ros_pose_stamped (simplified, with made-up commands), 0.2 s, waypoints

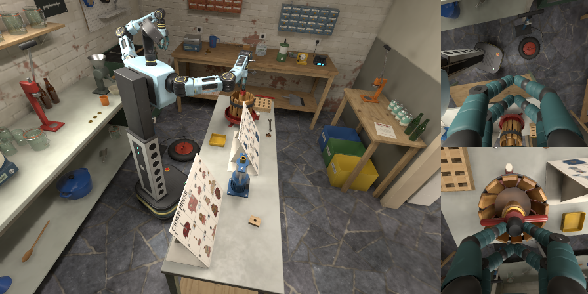R 561 -342 288, -2 -2 -100, -90 -43 3, 20, tips 19 -18 130, 19 19 131, -19 5 125, -19 -5 125. L 364 261 457, 0 0 -100, 94 34 0, 0, tips 19 5 130, 19 -8 131, -19 -7 131, -19 7 130. Base. Camera -740 -1153 1022, 61 45 -66, 63 -77 6
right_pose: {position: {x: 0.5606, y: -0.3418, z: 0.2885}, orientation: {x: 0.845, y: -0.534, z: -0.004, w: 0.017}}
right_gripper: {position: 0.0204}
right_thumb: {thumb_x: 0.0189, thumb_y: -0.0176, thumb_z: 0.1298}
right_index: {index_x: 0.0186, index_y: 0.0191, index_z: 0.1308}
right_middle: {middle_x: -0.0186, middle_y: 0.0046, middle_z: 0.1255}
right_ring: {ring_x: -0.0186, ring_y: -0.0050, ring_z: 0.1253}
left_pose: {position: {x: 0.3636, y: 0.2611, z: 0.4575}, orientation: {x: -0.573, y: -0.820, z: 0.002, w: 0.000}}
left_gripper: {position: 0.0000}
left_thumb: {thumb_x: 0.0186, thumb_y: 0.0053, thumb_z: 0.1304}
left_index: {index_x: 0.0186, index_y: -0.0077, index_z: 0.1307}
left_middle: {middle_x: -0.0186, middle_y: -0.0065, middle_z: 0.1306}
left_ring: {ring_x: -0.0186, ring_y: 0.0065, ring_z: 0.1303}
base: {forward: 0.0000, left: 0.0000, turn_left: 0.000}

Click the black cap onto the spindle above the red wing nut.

right_pose: {position: {x: 0.5606, y: -0.3418, z: 0.2892}, orientation: {x: 0.845, y: -0.534, z: -0.004, w: 0.016}}
right_gripper: {position: 0.0133}
right_thumb: {thumb_x: 0.0189, thumb_y: -0.0188, thumb_z: 0.1299}
right_index: {index_x: 0.0186, index_y: 0.0201, index_z: 0.1308}
right_middle: {middle_x: -0.0186, middle_y: 0.0057, middle_z: 0.1255}
right_ring: {ring_x: -0.0186, ring_y: -0.0061, ring_z: 0.1254}
left_pose: {position: {x: 0.3629, y: 0.2612, z: 0.4579}, orientation: {x: -0.573, y: -0.819, z: 0.001, w: 0.000}}
left_thumb: {thumb_x: 0.0186, thumb_y: 0.0034, thumb_z: 0.1296}
left_index: {index_x: 0.0186, index_y: -0.0046, index_z: 0.1287}
left_middle: {middle_x: -0.0186, middle_y: -0.0034, middle_z: 0.1286}
left_ring: {ring_x: -0.0186, ring_y: 0.0035, ring_z: 0.1293}
base: {forward: -0.0002, left: -0.0001, turn_left: 0.000}
